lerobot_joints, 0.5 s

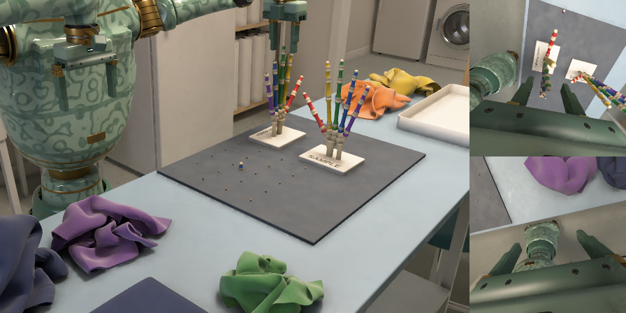R joints 125 44 -89 126 -105 115 -135, 381 -156 1040, 0 0 -100, 0 -100 0, 110. L joints 127 65 -92 95 -129 135 -109, 494 390 1079, 5 -1 -100, 100 0 5, 54. Torso joints 244. Base. Camera 1269 -737 1391, -58 70 -43, 76 65 2
{"right_j1.pos": 124.7, "right_j2.pos": 44.0, "right_j3.pos": -88.7, "right_j4.pos": 126.2, "right_j5.pos": -104.9, "right_j6.pos": 115.3, "right_j7.pos": -135.1, "right_grip.pos": 100, "left_j1.pos": 126.7, "left_j2.pos": 64.9, "left_j3.pos": -92.2, "left_j4.pos": 95.1, "left_j5.pos": -129.0, "left_j6.pos": 135.2, "left_j7.pos": -108.7, "left_grip.pos": 50, "t1.pos": 243.6, "forward.pos": 0.0, "left.pos": 0.0, "turn_left.pos": 0.0}

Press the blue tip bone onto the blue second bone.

{"right_j1.pos": 124.7, "right_j2.pos": 44.0, "right_j3.pos": -88.7, "right_j4.pos": 126.2, "right_j5.pos": -104.9, "right_j6.pos": 115.3, "right_j7.pos": -135.1, "right_grip.pos": 100, "left_j1.pos": 129.4, "left_j2.pos": 63.9, "left_j3.pos": -93.3, "left_j4.pos": 93.5, "left_j5.pos": -129.7, "left_j6.pos": 137.8, "left_j7.pos": -111.0, "left_grip.pos": 49, "t1.pos": 243.6, "forward.pos": 0.0, "left.pos": -0.1, "turn_left.pos": 0.0}
